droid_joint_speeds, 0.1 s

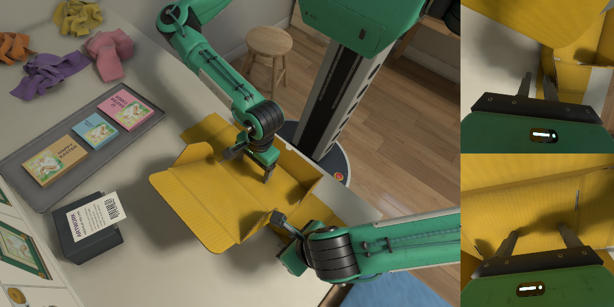R joints 62 11 -89 95 62 -88 84, 480 58 15, 0 0 -100, 1 -100 0, 89. L joints 85 48 -113 87 112 -60 -62, 581 265 41, -17 -34 -93, -99 3 17, 26. Torso joints 670. Base. Camera 841 289 710, -42 -37 -83, -72 70 5

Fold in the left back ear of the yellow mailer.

[0.00, 0.00, 0.00, -0.01, 0.00, 0.00, 0.00, 0.19, 0.08, 0.20, -0.17, 0.82, -0.93, 0.73, 0.73, 0.76, 0.001, 0.000, 0.000, 0.00]
